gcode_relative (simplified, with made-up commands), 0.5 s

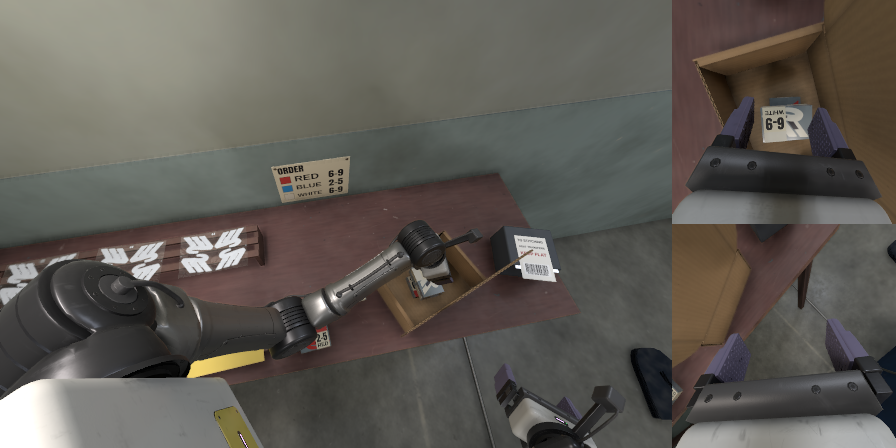R 456 -195 195, 64 22 -74, 33 -94 0, 94. L 561 70 111, 42 -30 -86, -59 -81 0, 68. Base. Camera 202 50 778, 31 37 -88, 77 -64 0

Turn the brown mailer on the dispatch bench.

T2 G91 G1 X30.0 Y6.5 Z2.0 A-0.6 B-0.4 C-19.5 S25.5
